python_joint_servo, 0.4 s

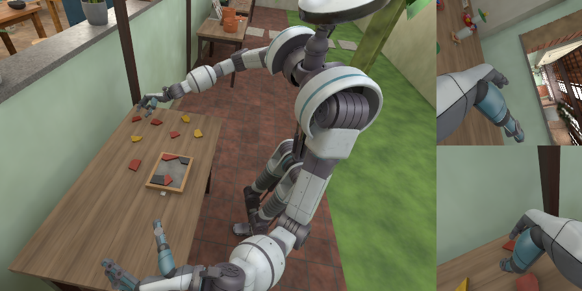R joints 32 63 -47 88 10 -20 127, 739 -484 73, 56 53 -64, 69 -73 -1, 37, tips 22 18 153, 22 98 155, 9 55 92. L joints 13 15 40 111 76 -62 57, 607 476 347, 59 -80 13, -80 -54 26, 119, tips 21 13 152, 30 -130 154, 6 -130 154. Torso joints 560. Base. Camera 474 748 949, -14 -72 -68, -99 11 9
right.servo_j([0.561, 1.107, -0.821, 1.542, 0.174, -0.358, 2.218])
right.gripper.move(0.037)
right.move_thumb(0.022, 0.018, 0.153)
right.move_index(0.022, 0.098, 0.155)
right.move_middle(0.009, 0.055, 0.092)
left.servo_j([0.219, 0.255, 0.692, 1.941, 1.323, -1.086, 0.997])
left.gripper.move(0.119)
left.move_thumb(0.021, 0.013, 0.152)
left.move_index(0.030, -0.130, 0.154)
left.move_middle(0.006, -0.130, 0.154)
torso.move(0.560)
base.move(0.000, 0.000, 0.000)

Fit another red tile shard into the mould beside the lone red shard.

right.servo_j([0.410, 0.976, -0.604, 1.454, -0.037, -0.333, 2.341])
right.move_middle(0.009, 0.055, 0.093)
